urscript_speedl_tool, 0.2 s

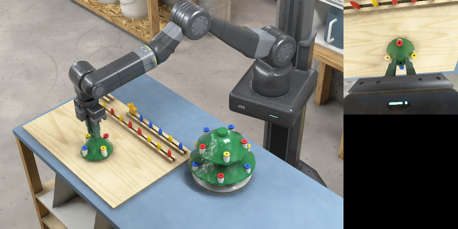R -308 1205 1419, 0 100 0, 67 0 -74, 23. Base. Camera 1298, -3 63 78, 100 4 0

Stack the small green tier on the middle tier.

speedl(in_tool([0.000, 0.001, -0.047, 0.00, 0.00, 0.00]), a=5)
rq_move(255)
set_base([0.000, 0.000, 0.00])
